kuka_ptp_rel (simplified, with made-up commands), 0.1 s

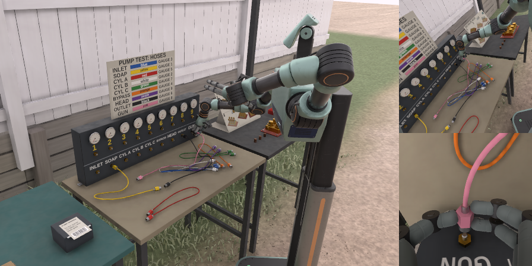R joints 10 45 71 38 -73 -64, 487 -594 53, 21 -15 -97, 61 79 1, 13, tips 0 -16 129, 12 14 130, -12 13 131. L joints 2 137 135 36 49 133, 350 98 554, 4 -94 -34, -91 11 -40, 126, tips 0 102 126, 12 -103 129, -12 -103 129. Torso joints 828. Base. Camera 455 1407 981, 1 -91 -42, -100 -2 3

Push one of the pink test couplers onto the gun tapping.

R: PTP_REL {A1 -0.12, A2 0.08, A3 0.14, A4 0.07, A5 0.01, A6 0.08}
R: GRIP(0.0)
L: PTP_REL {A1 0.14, A2 -0.22, A3 0.08, A4 -0.24, A5 -0.12, A6 0.23}
